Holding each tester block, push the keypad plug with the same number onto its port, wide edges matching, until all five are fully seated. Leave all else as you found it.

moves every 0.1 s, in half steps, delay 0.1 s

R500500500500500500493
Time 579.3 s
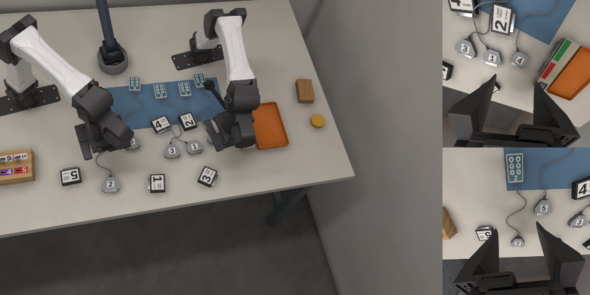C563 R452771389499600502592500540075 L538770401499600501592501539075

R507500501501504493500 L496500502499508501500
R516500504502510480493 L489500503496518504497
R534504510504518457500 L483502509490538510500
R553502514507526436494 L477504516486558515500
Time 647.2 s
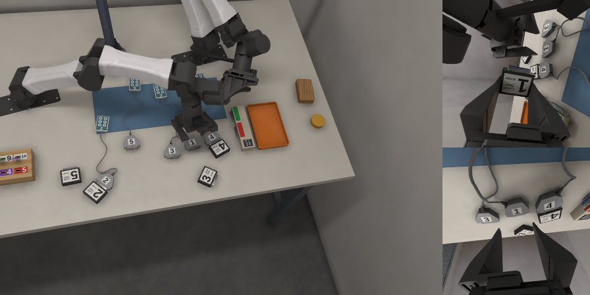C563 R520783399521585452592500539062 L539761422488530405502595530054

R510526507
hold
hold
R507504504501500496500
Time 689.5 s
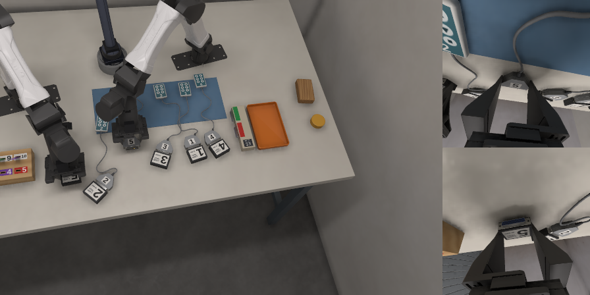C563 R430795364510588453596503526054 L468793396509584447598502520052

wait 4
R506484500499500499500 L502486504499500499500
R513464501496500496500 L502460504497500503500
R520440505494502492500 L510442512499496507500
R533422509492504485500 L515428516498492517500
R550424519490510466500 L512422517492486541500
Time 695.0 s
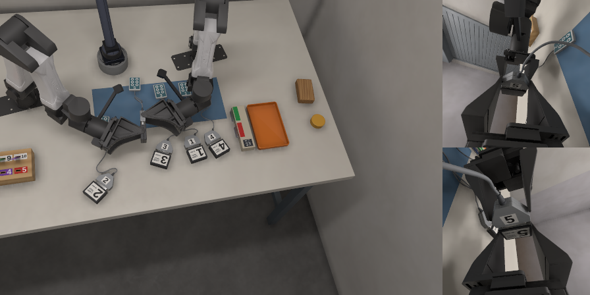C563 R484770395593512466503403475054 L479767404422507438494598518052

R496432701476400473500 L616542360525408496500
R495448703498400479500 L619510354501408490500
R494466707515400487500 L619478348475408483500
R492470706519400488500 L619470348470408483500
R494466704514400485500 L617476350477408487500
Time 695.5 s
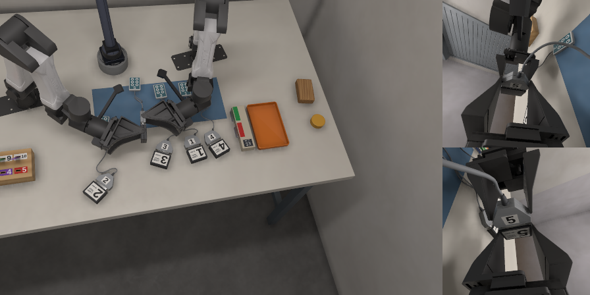C563 R484770395593512466504403476054 L479767404422507438494598519052

R495448703493400478500 L618508355501408493500
R498432702475400471500 L618538361525408499500
R498430702471400470500 L618544361533408500500
R496432704475400471500 L618538361527408498500
R494450704495400479500 L619508354500408492500
R492468706515400487500 L619478348474408484500
R492470706519400488500 L619472348470408483500
R492470700518404487500 L615472353471410484500
R498466670508416486500 L596484373484424491500
R505466636499434486500 L574494397496438496500
R507472599498450487500 L551494422497454497500
R509480563498468490500 L529492448496470499500
R507488528498486493500 L510492477496486499500
R503494500498500496500 L496490502494500500500
R501496496498502496500 L493490505494502500500
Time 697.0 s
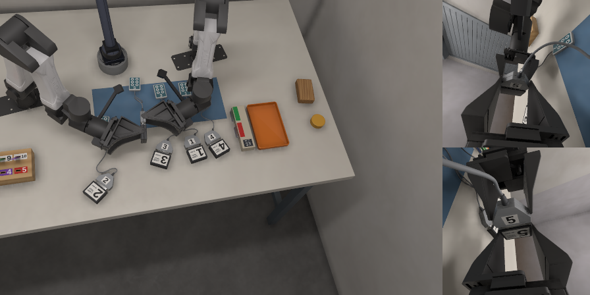C563 R484771394593513465505403477054 L478767405421507439494598520052

R503494497500502497500 L495492506
hold
hold
L499492501496500502514
hold
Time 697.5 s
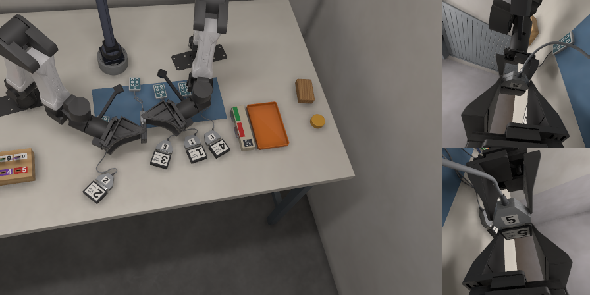C563 R484771393592513464505403477054 L478767405421507440494598520052

hold
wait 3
L500496503
L508500512501500499500
L521502525503500497500
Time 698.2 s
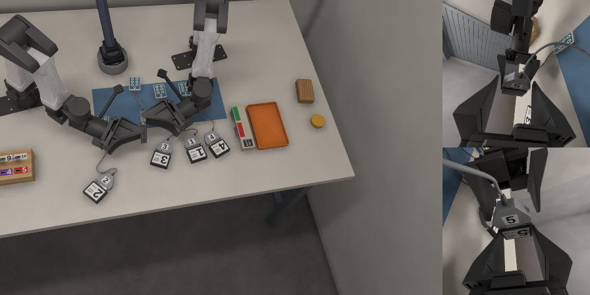C563 R484771393592513464505403477054 L478766405421506439493598518066

L541500535503498494500
R503494500499502499500 L559494536501492487500
R504496498497504506500 L565486524499482475500
R504498498496504519500 L560478512500474459500
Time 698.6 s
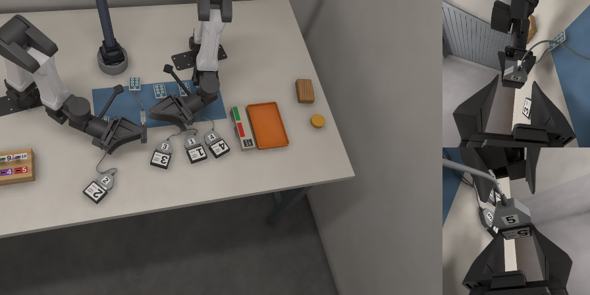C563 R484772393592513464505403477054 L485766410423511437498598520066

R500502494494508536500 L550480505504474443500
R495500487492510553500 L543482504507476430500
R489502482490510567500 L545476501507482422500
R485506481489508577500 L547472502509488413500
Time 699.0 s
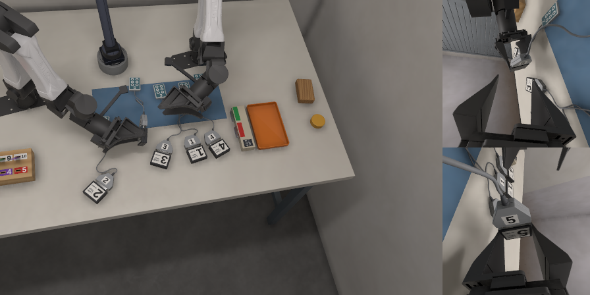C563 R483776392584537459529407477054 L493764411440536428526593525066

R481516482486504585500 L544474505515498407500
R480522484485498590500 L543478507519506403500
R480516484484492588500 L544478508522516400500
R482514481482486590500 L543480507526522399500
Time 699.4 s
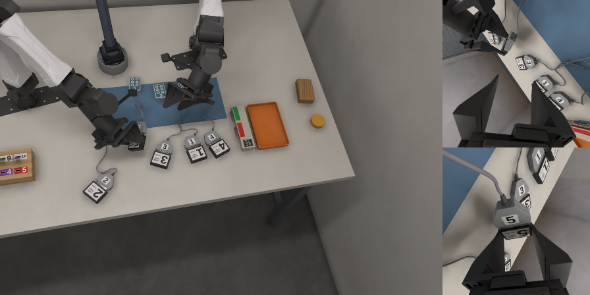C563 R478782390554571455572434481054 L501761411470567432570564532066

R482514481484482591500 L540482507527526403500
R481518482485478590500 L536484509526528413500
R482526481487480578500 L526486508519522436500
R481536480490482561500 L516488504513516460500
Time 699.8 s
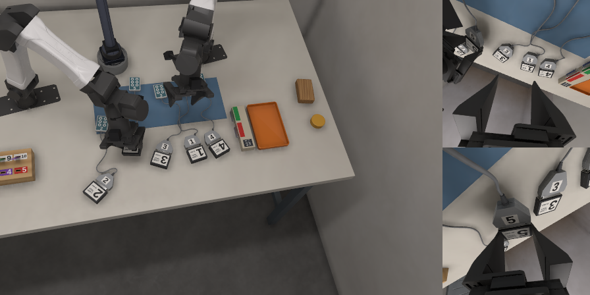C563 R474785387520586452596473492054 L507759412500583444594519528066

R479546478494490538500
R479548481497496521500 L503494497503504491500
R488536486
R494524489
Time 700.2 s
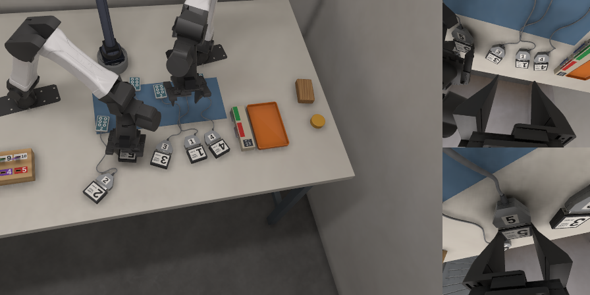C563 R470793384499587450600501500054 L509758413511585449598501522066

hold
R491512492499502504511
hold
hold
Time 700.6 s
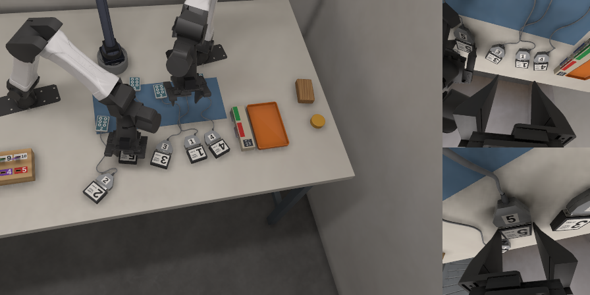C563 R471794383499587450600500499065 L509758413511585449598501522066

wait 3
R498486493497500500500
R504460493497500497500
R501428493497500494500
R496398496
R482372511
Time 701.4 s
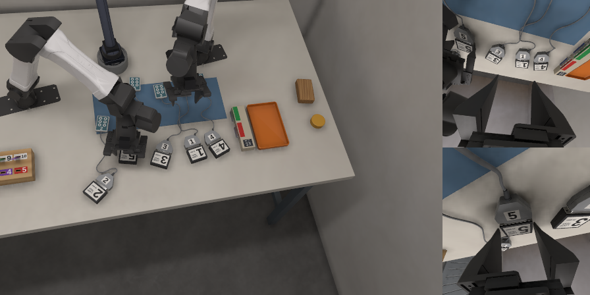C563 R470791383499587450600501499065 L509758413511585449598501522066

R468362522
R454366526
R453382527
R461412521
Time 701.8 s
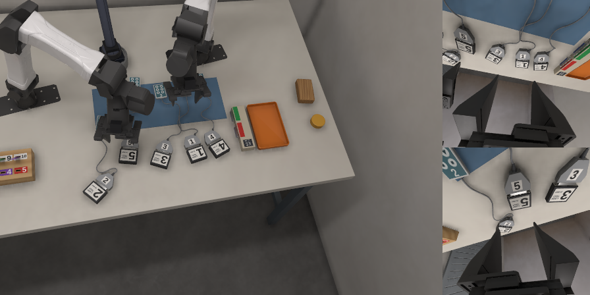C563 R466771386501586449600499499065 L509758413511585449598501522066

R475442512
R487466505
hold
hold
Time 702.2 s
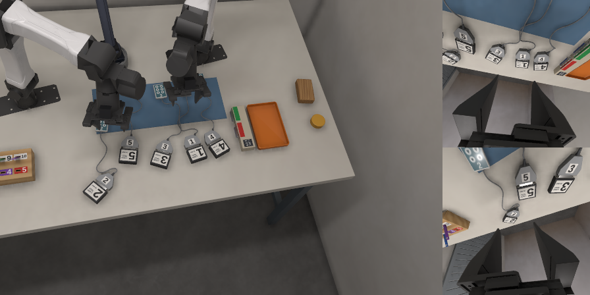C563 R460761389500587450600500500065 L509758413511585449598501522066

hold
hold
hold
hold
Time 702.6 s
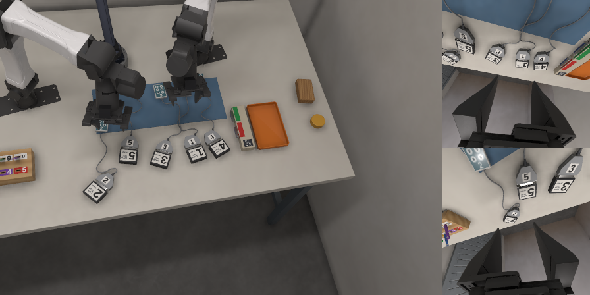C563 R460761389500587450600500500065 L509758413511585449598501522066

hold
hold
hold
hold
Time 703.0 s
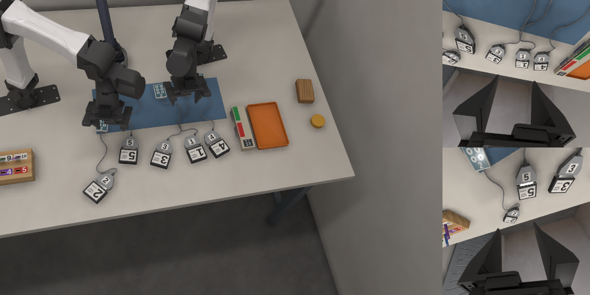C563 R460761389500587450600500500065 L509758413511585449598501522066

done
